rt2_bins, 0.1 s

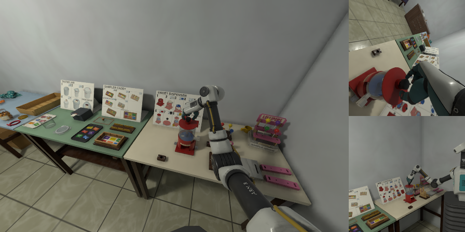R 606 -267 254, 33 -9 -94, 26 97 0, 23, tips 15 21 124, 15 73 125, 6 43 74, -9 40 66, -21 39 59. Base. Camera 91 -28 681, 78 -22 -59, -27 -96 1

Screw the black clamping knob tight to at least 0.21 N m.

0 128 128 128 128 128 126 205 128 133 128 127 124 128 128 128 128 128 128 128 128 128 128 128 128 128
